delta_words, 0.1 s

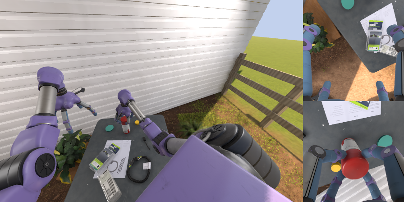R -233 661 602, -17 98 4, -56 -13 82, 60, tips 0 -37 178, 40 0 178, 0 43 178, -39 0 178. L -477 467 449, 0 100 0, 96 0 29, 195, tips 0 110 179, 110 0 179, 0 -110 179, -110 0 179. Camera 824, 0 60 80, 100 0 0

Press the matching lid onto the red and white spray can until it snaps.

R down 3 close 16t500514494i480499492m501481493r517500493 L right 0
